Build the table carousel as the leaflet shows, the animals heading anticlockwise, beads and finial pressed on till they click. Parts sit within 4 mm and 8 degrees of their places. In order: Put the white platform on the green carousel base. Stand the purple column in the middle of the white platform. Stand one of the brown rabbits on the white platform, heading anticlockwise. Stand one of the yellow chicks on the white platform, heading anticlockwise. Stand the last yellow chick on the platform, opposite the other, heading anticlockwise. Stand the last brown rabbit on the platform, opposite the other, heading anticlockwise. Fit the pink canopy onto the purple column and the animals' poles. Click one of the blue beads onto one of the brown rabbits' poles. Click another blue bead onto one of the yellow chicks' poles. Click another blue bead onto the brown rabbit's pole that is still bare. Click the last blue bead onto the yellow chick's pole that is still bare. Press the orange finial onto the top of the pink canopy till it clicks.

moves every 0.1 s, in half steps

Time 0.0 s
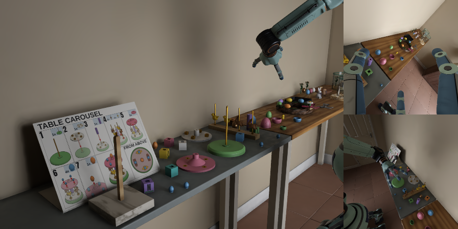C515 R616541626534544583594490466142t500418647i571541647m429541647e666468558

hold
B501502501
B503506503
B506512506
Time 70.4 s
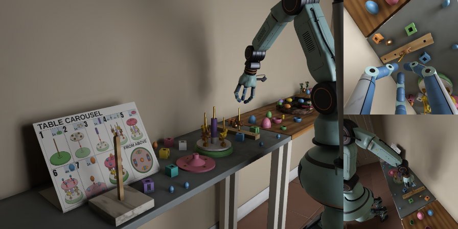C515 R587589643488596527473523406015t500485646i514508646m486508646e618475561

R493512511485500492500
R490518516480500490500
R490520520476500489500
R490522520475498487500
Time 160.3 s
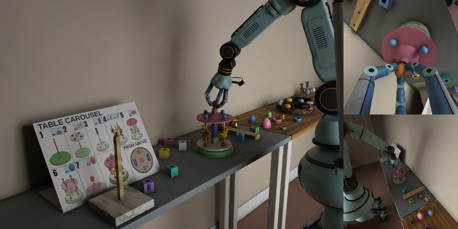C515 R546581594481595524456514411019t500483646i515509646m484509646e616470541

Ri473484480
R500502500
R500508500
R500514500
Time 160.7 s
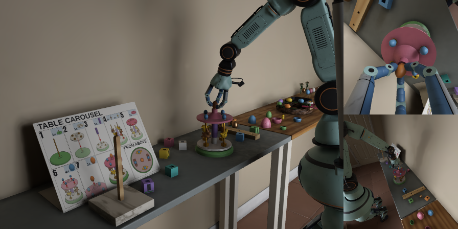C515 R546582594481595524456514411018t500484645i514509645m484509645e615470541

R500518500
R500526500t500524486i471483478m530482478
R500530500t500527483i468481474m534481473
R500534500t500530481i466479471m537480470
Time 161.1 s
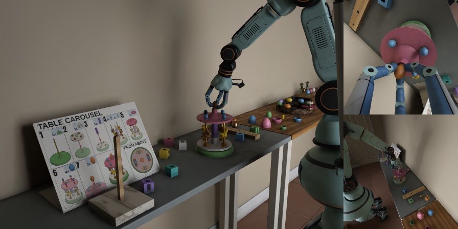C515 R546583594480595525456514411017t500483645i513508643m483507645e615470541

Ri467480472
hold
hold
R499520503t500527483i471482478m535483474
R499510503t500525485i473483481m533484477
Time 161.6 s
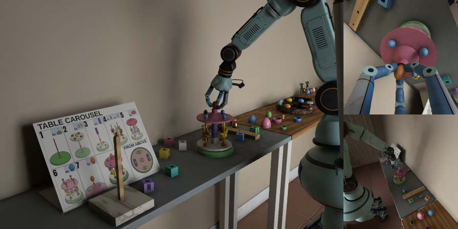C515 R546583594480595525456514411017t500483645i512508643m483507645e615470541

R498502501t500524487i474484483m531485479
R498496501t500522487i475485483m530486480
R498496501500500500500t500522488i476485483m528486481
Rt500519490i478487486m525487484
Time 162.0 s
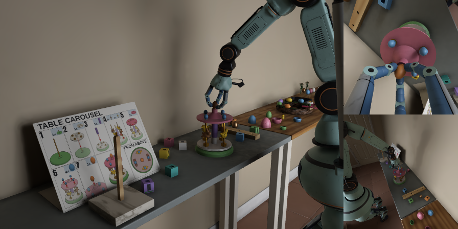C515 R546583594481595524456514411018t500483646i513508644m483508646e615470541

R501496502t500520489i477486485m526487483
Rt500521489i476486484
Rt500520489
Ri477486484m526486483
hold
R500500500
R500502500
hold
Rt500514493i483490490m519490489
Ri484490491m519491490
hold
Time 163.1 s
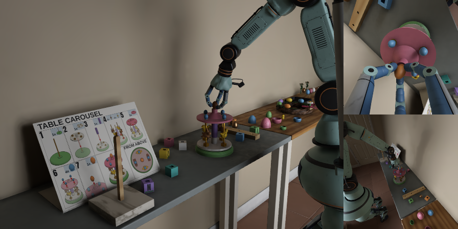C515 R546583594481595524456514411019t500483646i513509644m483508646e615470541

R499502503t500510496i487493494m514493493
Rt500504499i495497498m505497498
Rt500499500i501500500m499500500
Rt500497500i502501500m498501500
Rt500495500i504502500m496502500
hold
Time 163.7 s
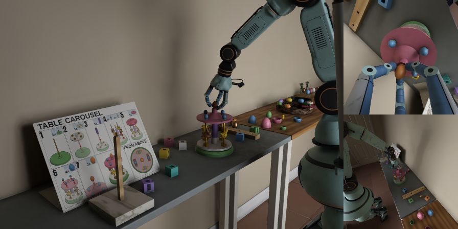C515 R546583594481595524456514411024t500480646i516510645m481509646e615470541

hold
Rt500498500i502501501m499501500
Ri503501501m500502500
Rt500498500i503501501
Rm500502500
Ri502501501
hold
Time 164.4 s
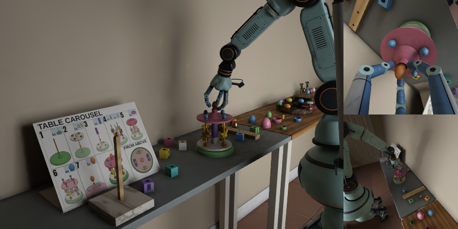C515 R546583594481595524456514411034t500475647i521512646m478513646e615470541

R500496500t500494500i506503500m495503500
R500482500t500487500i511506500m489506500
R501464497t500489500i510506500m490506500
R505450496
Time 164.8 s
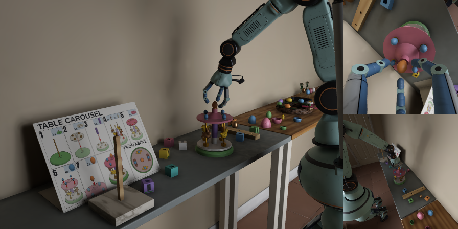C515 R546579594481595524456514411054t500464647i530517647m470517647e617469540

R510440493499500503500
R529432478497500503500
R549428464497498503500
R567432452497498505500
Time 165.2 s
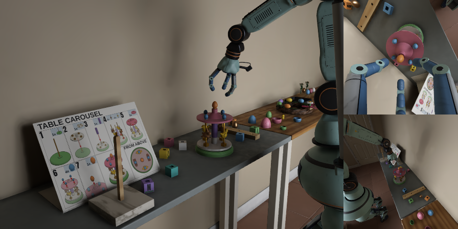C515 R554563588478595523457511411060t500462647i533519647m467519647e629466532

R574438447495500506500
R569448451495500504500
R558454457497498503500
R542466468
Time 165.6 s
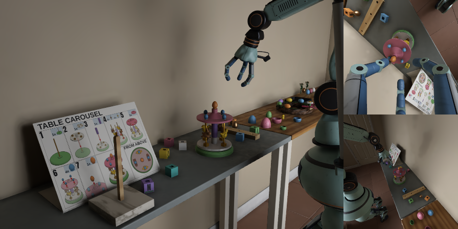C515 R568552578474594521457508410060t500462647i533519647m467519647e649466518

R529476478498500501500
R514488491
hold
hold
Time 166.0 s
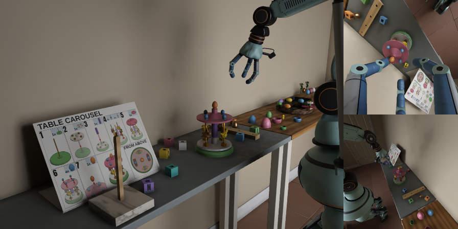C515 R571549576474595520456507410060t500462647i533519647m467519647e654467514

hold
hold
hold
hold
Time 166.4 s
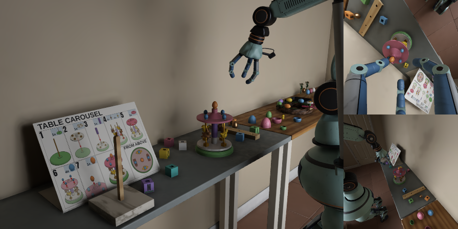C515 R571549576474595520457507410060t500462647i533519647m467519647e654466514

hold
hold
hold
hold
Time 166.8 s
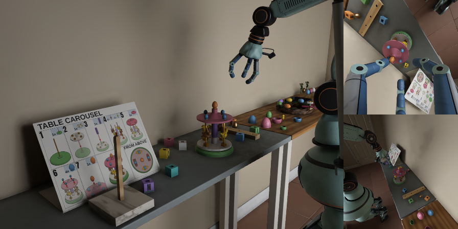C515 R571549576474595520457507410060t500462647i533519647m467519647e654466514

done
